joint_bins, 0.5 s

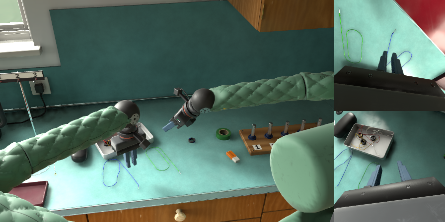R joints 98 31 -102 105 -112 45 41, 838 75 94, 47 48 -74, 71 -70 0, 44. L joints 102 56 -102 117 94 -85 76, 687 261 77, 0 0 -100, -27 96 0, 13. Torso joints 630. Camera -200 372 889, 80 -22 -56, -28 -96 -2

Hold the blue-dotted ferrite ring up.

131 169 122 156 136 119 104 101 128 128 128 128 128 128 127 30 129
